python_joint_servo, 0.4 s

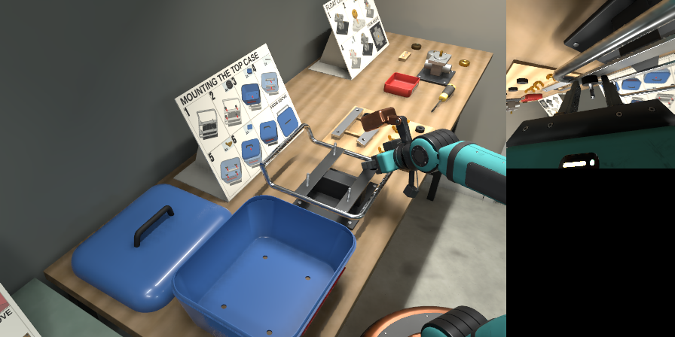R joints 32 -38 140 1 28 -1, 387 -204 76, 65 -40 -64, 53 85 0, 39. Camera 164 787 786, 41 -69 -60, -86 -51 0
arm.servo_j([0.560, -0.667, 2.442, 0.010, 0.492, -0.012])
arm.gripper.move(0.039)

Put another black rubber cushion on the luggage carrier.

arm.servo_j([0.582, -0.699, 2.404, 0.026, 0.561, -0.034])
